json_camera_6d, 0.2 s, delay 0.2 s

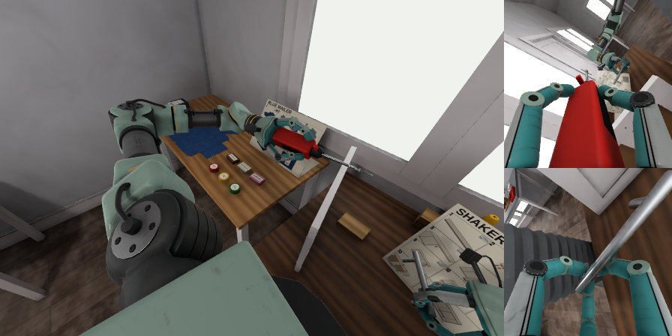R 352 291 405, -66 35 66, 68 66 33, 7, tips 0 -12 132, 10 6 132, -9 6 132. L 133 -52 477, 75 45 -49, -57 81 -14, 41, tips 0 25 146, 25 -16 145, -26 -16 146. Base. Head 58 42. Camera 734, 0 -74 -68
{"right": {"position": [0.352, 0.291, 0.405], "rotation": [0.319, -0.667, 0.673, 0.678, 0.657, 0.330], "gripper": 0.007, "thumb": [0.000, -0.012, 0.132], "index": [0.010, 0.006, 0.132], "middle": [-0.009, 0.006, 0.132]}, "left": {"position": [0.133, -0.052, 0.477], "rotation": [-0.332, -0.387, -0.860, -0.575, 0.806, -0.141], "gripper": 0.041, "thumb": [0.000, 0.025, 0.146], "index": [0.025, -0.016, 0.145], "middle": [-0.026, -0.016, 0.146]}, "base": [0.000, 0.000, 0.000], "head": [1.013, 0.734]}

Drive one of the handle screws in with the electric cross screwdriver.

{"right": {"position": [0.353, 0.293, 0.403], "rotation": [0.320, -0.669, 0.671, 0.678, 0.656, 0.331], "gripper": 0.000, "thumb": [0.001, -0.001, 0.125], "index": [-0.009, -0.005, 0.113], "middle": [0.007, -0.003, 0.118]}, "left": {"position": [0.134, -0.051, 0.474], "rotation": [-0.331, -0.385, -0.862, -0.576, 0.806, -0.138], "gripper": 0.026, "thumb": [0.000, 0.013, 0.142], "index": [-0.006, -0.006, 0.130], "middle": [0.006, -0.007, 0.130]}, "base": [-0.011, 0.038, 0.119], "head": [1.013, 0.734]}
